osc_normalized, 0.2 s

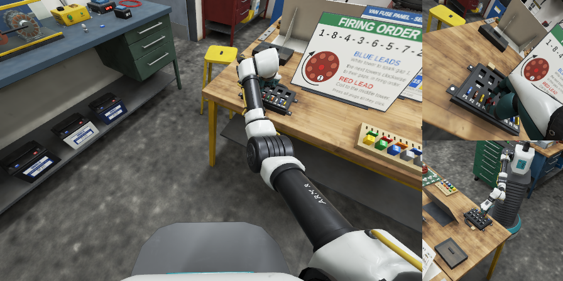R 717 -241 59, 3 -2 -100, 83 -55 4, 5, tips 15 33 125, 16 62 125, 6 45 63, -10 43 56, -22 42 51. Base. Camera 103 -3 530, 59 -1 -81, -1 -100 0

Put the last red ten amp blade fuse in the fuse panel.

[0.002, -0.001, -0.007, 0.000, 0.000, 0.000, 1.00, 0.003, 0.019, -0.006, 0.001, -0.019, -0.006, 0.000, 0.000, 0.000, 0.000, 0.000, 0.000, 0.000, 0.000, 0.000, 0.000, 0.000, 0.000]
